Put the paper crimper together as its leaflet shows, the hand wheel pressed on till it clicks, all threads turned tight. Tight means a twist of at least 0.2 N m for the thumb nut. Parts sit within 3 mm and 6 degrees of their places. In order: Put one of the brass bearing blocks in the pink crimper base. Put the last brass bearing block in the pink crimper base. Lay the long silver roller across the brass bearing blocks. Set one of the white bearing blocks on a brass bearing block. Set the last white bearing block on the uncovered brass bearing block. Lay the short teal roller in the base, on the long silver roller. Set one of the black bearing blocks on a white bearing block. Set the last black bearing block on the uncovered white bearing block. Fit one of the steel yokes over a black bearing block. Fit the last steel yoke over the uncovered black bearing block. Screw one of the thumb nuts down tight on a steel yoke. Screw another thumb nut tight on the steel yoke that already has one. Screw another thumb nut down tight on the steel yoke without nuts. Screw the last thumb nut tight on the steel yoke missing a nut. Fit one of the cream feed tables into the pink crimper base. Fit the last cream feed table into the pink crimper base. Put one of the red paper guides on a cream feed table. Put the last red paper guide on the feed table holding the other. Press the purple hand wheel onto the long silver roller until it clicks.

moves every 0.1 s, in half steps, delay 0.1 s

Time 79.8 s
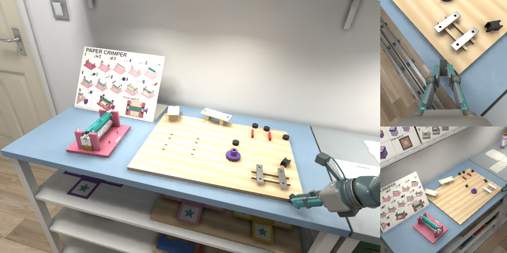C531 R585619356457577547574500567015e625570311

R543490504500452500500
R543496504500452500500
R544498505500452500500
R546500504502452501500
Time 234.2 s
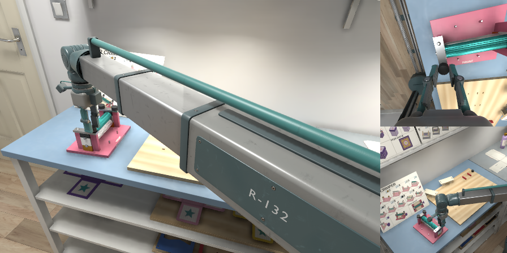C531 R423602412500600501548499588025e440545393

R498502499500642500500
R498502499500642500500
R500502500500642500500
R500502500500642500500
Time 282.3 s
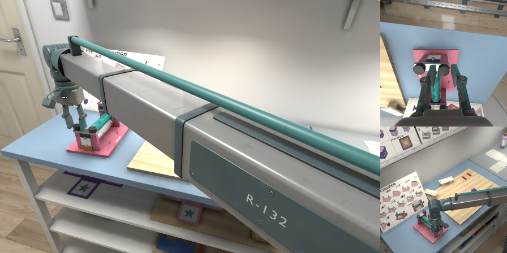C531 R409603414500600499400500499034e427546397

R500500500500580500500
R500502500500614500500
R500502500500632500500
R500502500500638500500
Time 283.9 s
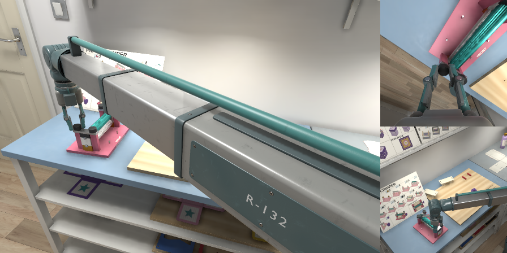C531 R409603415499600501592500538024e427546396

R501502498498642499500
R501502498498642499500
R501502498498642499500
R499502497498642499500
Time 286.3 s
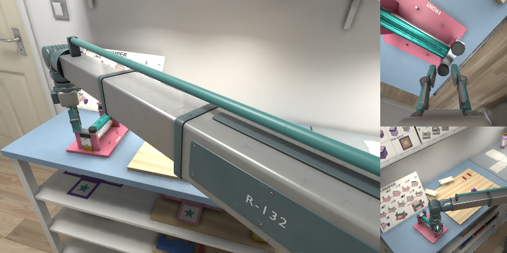C531 R409603414500600501556500417034e427546396

R500500500500358500500
R500500500500358500500
R500500500500358500500
R500500500500358500500
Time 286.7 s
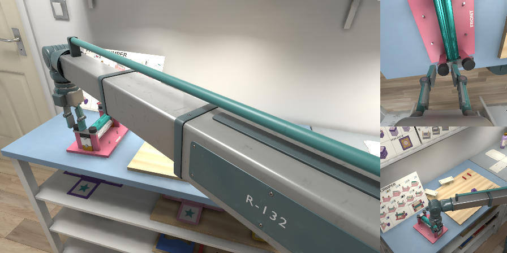C531 R409603414500600501599500484034e427546396

R500500500500358500500
R500500500500358500500
R500500500500360500500
R500500500500360500500
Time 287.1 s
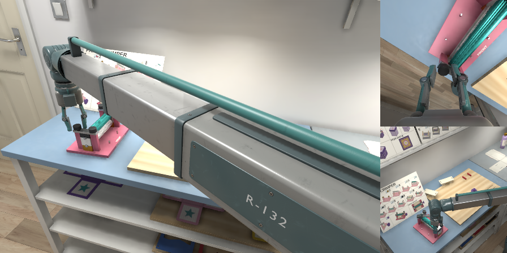C531 R409603414499600500579500561034e428546396

R500500500500358500500
R500500500500358500500
R500500500500358500500
R500500500500358500500
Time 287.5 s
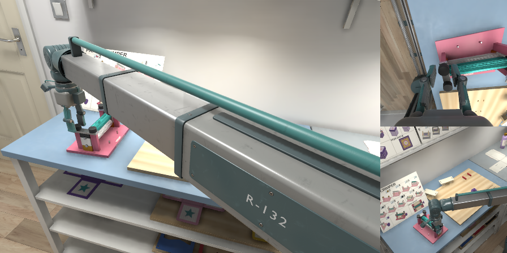C531 R409603414499600500510500599034e428546397

R500500500500358500500
R500500500500358500500
R500500500500358500500
R500500500500358500500
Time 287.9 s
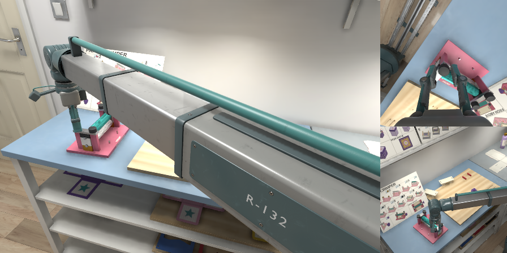C531 R409603414499600499443500582034e427546397

R500500500500362500500
R500500500500378500500
R500500500500404500480
R500500500499462502500
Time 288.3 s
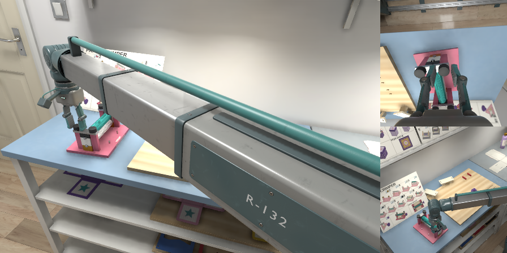C531 R409603414500600499402501518034e427546397

R500500500500522500500
R500500500500578500500
R500500500500614500500
R500500500500632500500
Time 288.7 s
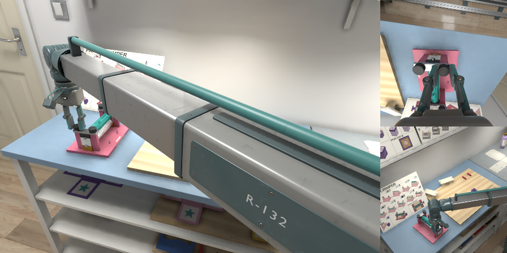C531 R409603414500600499401500515025e427546397

R500500500500640500500
R500500500500640500500
R500500500500642500500
R502500501500642500500
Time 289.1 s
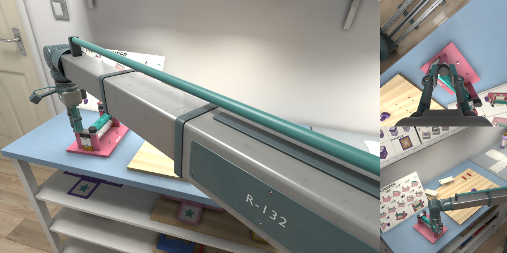C531 R409603414499600499448500585025e427546397

R502500501501642498500
R502500501501642498500
R501500498500642500500
R501500498500642500500
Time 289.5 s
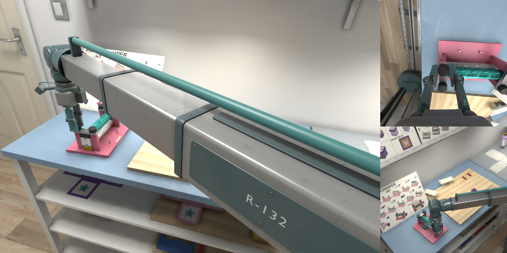C531 R409603414499600500526500597025e427546397

R501500498500642500500
R501500498498642499500
R501500498498642499500
R501500498498642499500
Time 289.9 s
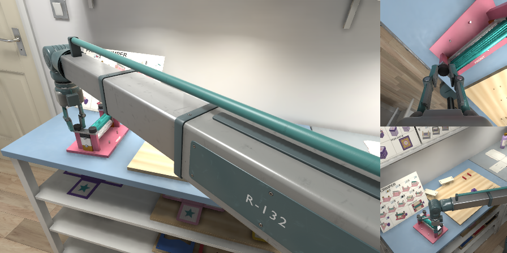C531 R409603415499600501588500547025e427546397

R501500498500642500500
R501500498500642500500
R501500498500640500500
R499500497500640500500
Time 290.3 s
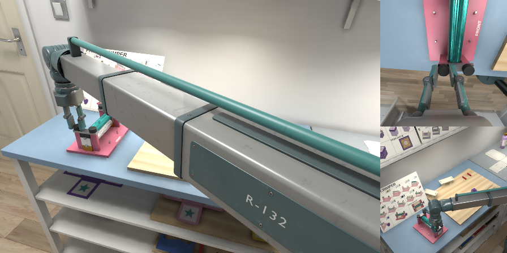C531 R409603415500600501595500469025e427546397

R499500497500642500500
R499500497500642500500
R498500499500642500500
R498500499500642500500
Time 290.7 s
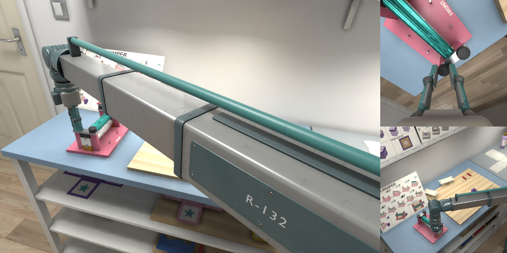C531 R409603415501600500543500410025e427546397

R498500499500638500500
R498500499500624500500
R498500499500602500500
R498500499500566500500
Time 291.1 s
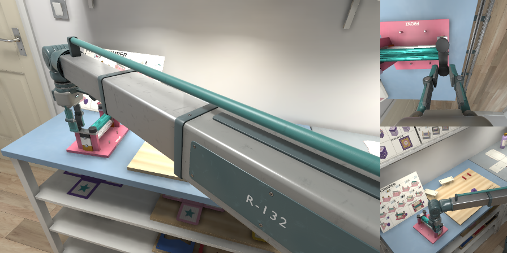C531 R409603414501600500469500405025e427546397

R498500499500534500500
hold
hold
hold
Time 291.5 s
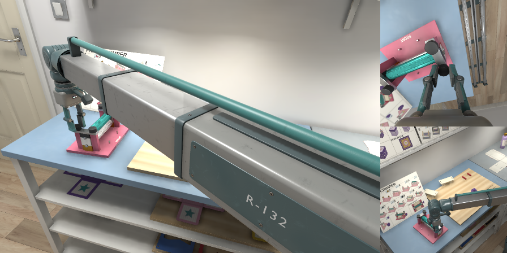C531 R409603414501600499449500414025e427546397

hold
R500500500500472500510
R500500500500442500509
R500500500500406500500
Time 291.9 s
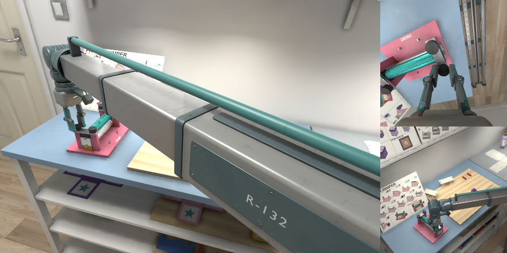C531 R409603414501600499455500411026e427546397

R500500500500382500500
R499500502500366500500
R500500500500362500500
R500500500500360500500
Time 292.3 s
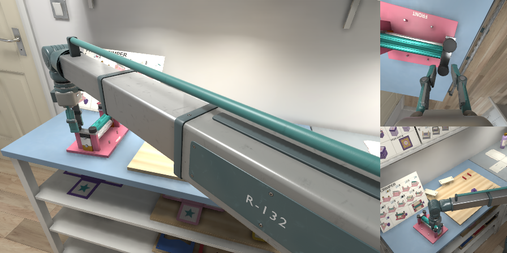C531 R409603414501600500529500404034e426546397

R500500500500358500500
R500500500500358500500
R500500500500358500500
R500500500500358500500
